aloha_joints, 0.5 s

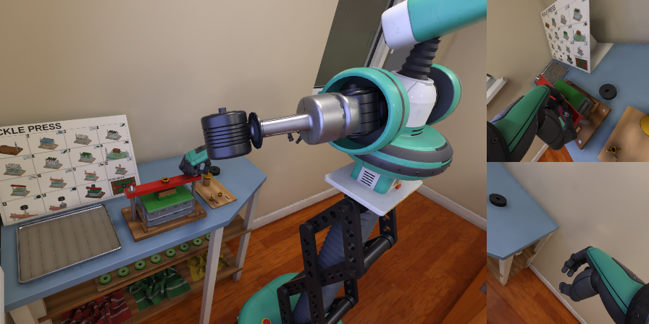R joints 81 65 -112 115 -145 43 -113, 446 -217 154, -1 0 -100, 98 18 0, 18, tips 15 30 125, 24 63 125, 6 63 126, -10 40 66, -21 39 60. L joints 64 68 -92 111 36 -85 120, 420 364 146, 0 -1 -100, -43 -91 1, 9, tips 17 -30 106, 18 -63 108, 6 -45 65, -10 -42 58, -22 -41 52. Torso joints 425. Base. Camera -253 808 718, 60 -61 -52, -63 -76 15
[1.117, 1.178, -1.613, 1.933, 0.634, -1.491, 2.091, 0.09, 0.017, -0.030, 0.106, 0.018, -0.063, 0.108, 0.006, -0.045, 0.065, -0.010, -0.042, 0.058, -0.022, -0.041, 0.052, 1.418, 1.139, -1.954, 2.012, -2.530, 0.750, -1.969, 0.19, 0.015, 0.030, 0.125, 0.024, 0.063, 0.125, 0.006, 0.063, 0.126, -0.010, 0.040, 0.066, -0.021, 0.039, 0.060, 0.425, 0.000, 0.000, 0.000]

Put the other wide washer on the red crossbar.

[1.117, 1.177, -1.614, 1.932, 0.634, -1.490, 2.092, 0.16, 0.017, -0.026, 0.106, 0.017, -0.068, 0.107, 0.006, -0.045, 0.065, -0.010, -0.042, 0.058, -0.021, -0.042, 0.053, 1.418, 1.139, -1.954, 2.012, -2.530, 0.750, -1.969, 0.19, 0.015, 0.030, 0.125, 0.024, 0.063, 0.125, 0.006, 0.064, 0.125, -0.010, 0.040, 0.066, -0.021, 0.039, 0.060, 0.425, 0.000, 0.000, 0.000]
